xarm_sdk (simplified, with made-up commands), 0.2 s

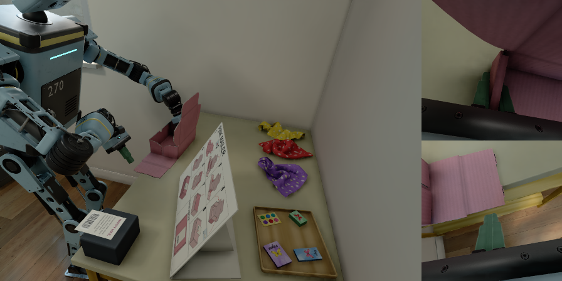R 357 -68 29, 56 -16 -81, -28 -96 0, 0. L 574 215 21, 48 -13 -87, -26 -97 0, 9. Base. Camera 706 -896 652, -1 86 -51, 100 5 7
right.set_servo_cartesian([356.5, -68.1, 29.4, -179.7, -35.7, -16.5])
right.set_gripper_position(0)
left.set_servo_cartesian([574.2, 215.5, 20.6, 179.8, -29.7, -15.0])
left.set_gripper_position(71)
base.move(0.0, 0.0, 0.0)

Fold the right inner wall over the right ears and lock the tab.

right.set_servo_cartesian([357.4, -75.0, -4.1, -179.1, -44.8, -16.8])
left.set_servo_cartesian([575.0, 215.0, 15.4, 179.5, -30.9, -14.8])
left.set_gripper_position(1)
base.move(-0.1, 0.1, 0.0)
